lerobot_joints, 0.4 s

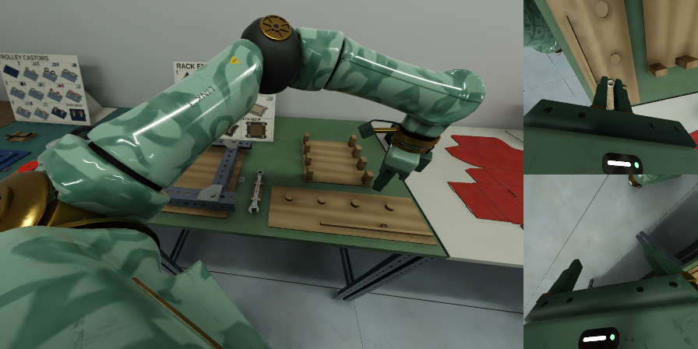R joints 41 122 -22 122 148 -99 47, 342 -457 207, 0 -1 -100, 0 100 -1, 110. L joints 123 6 -117 68 144 -90 -3, 591 31 118, 1 0 -100, 99 10 1, 12. Torso joints 218. Base. Head 42 46. Camera 180 54 448, 51 47 -72, 67 -74 0
{"right_j1.pos": 40.6, "right_j2.pos": 121.8, "right_j3.pos": -22.2, "right_j4.pos": 122.0, "right_j5.pos": 148.1, "right_j6.pos": -98.9, "right_j7.pos": 46.8, "right_grip.pos": 100, "left_j1.pos": 123.1, "left_j2.pos": 5.5, "left_j3.pos": -116.5, "left_j4.pos": 68.1, "left_j5.pos": 144.2, "left_j6.pos": -90.5, "left_j7.pos": -2.8, "left_grip.pos": 11, "t1.pos": 218.5, "forward.pos": 0.0, "left.pos": 0.0, "turn_left.pos": 0.0, "pan.pos": 42.4, "tilt.pos": 45.8}

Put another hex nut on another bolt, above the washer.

{"right_j1.pos": 40.7, "right_j2.pos": 121.9, "right_j3.pos": -22.2, "right_j4.pos": 122.1, "right_j5.pos": 148.3, "right_j6.pos": -98.9, "right_j7.pos": 46.8, "right_grip.pos": 100, "left_j1.pos": 126.7, "left_j2.pos": 14.1, "left_j3.pos": -117.5, "left_j4.pos": 79.1, "left_j5.pos": 142.8, "left_j6.pos": -89.0, "left_j7.pos": 13.3, "left_grip.pos": 8, "t1.pos": 217.9, "forward.pos": 0.0, "left.pos": 0.1, "turn_left.pos": 0.0, "pan.pos": 42.2, "tilt.pos": 45.8}
